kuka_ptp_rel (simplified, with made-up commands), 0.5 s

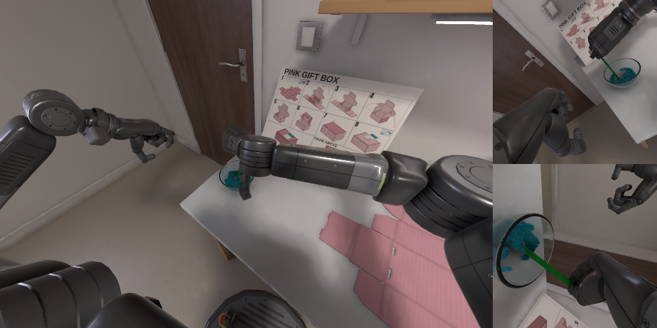R joints 97 -4 -90 92 28 -58 4, 522 230 928, 84 0 -54, 0 100 0, 0, tips 15 40 123, 22 51 125, 7 50 125, -10 43 56, -22 42 51. L joints 132 108 -99 124 93 -73 3, 369 433 953, 8 -2 -100, -96 26 -8, 22, tips 16 -21 107, 16 -73 108, 6 -44 74, -10 -40 66, -22 -39 59. Torso joints 188. Base. Head 24 38. Camera 148 39 1271, 61 32 -73, 40 -91 -6

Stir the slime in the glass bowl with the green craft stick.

R: PTP_REL {A1 0.81, A2 -1.84, A3 -0.59, A4 2.88, A5 -0.95, A6 -3.83, A7 3.25}
R: GRIP(0.2)
L: PTP_REL {A1 0.19, A2 -0.06, A3 0.35, A4 0.02, A5 0.18, A6 -0.34, A7 0.09}
L: GRIP(22.0)
SET_torso({t1 -1.6})
